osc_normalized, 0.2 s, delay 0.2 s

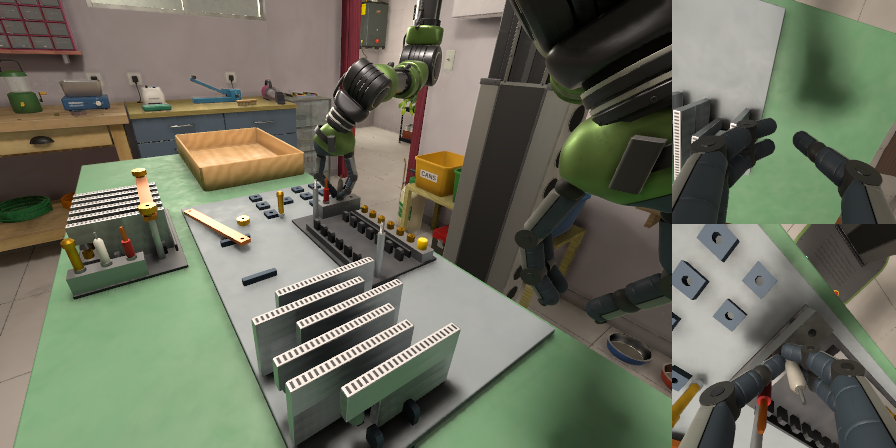R 439 -86 71, -4 7 -100, -76 64 7, 0, tips 0 -6 144, 12 6 146, -12 12 146. L 523 418 178, 0 0 -100, -16 99 0, 16, tips 0 17 145, 12 -16 146, -12 -16 146. Base. Camera 804 479 348, -48 -74 -47, -85 53 2

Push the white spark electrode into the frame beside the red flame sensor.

[-0.008, -0.005, -0.035, 0.000, 0.000, 0.000, 1.00, 0.000, 0.000, 0.000, 0.000, 0.000, 0.000, 0.000, 0.000, 0.000, 0.000, 0.000, 0.000, 0.000, 0.000, 0.000, 0.74, 0.000, 0.000, 0.000, 0.000, 0.000, 0.000, 0.000, 0.000, 0.000, 0.000, 0.000, 0.000]
